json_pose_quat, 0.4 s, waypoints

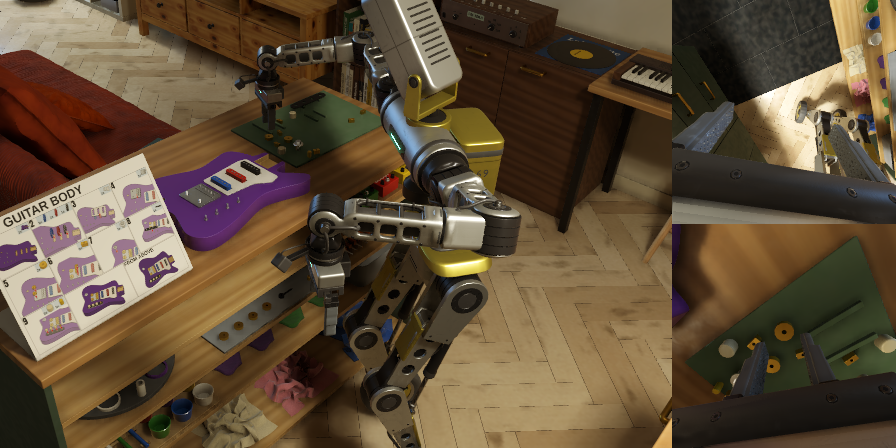R 318 -587 69, 0 0 -100, 19 -98 0, 38. L 379 432 236, 0 0 -100, 0 -100 0, 110. Base. Camera 633 1447 1189, -21 -78 -59, -97 23 4
{"right": {"position": [0.318, -0.587, 0.069], "rotation": [0.002, -0.995, -0.098, 0.002], "gripper": 0.038}, "left": {"position": [0.379, 0.432, 0.236], "rotation": [0.000, -1.000, 0.000, 0.000], "gripper": 0.110}, "base": [0.000, 0.000, 0.000]}

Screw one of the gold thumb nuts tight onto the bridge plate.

{"right": {"position": [0.319, -0.586, 0.062], "rotation": [0.001, -0.952, -0.305, 0.002]}}
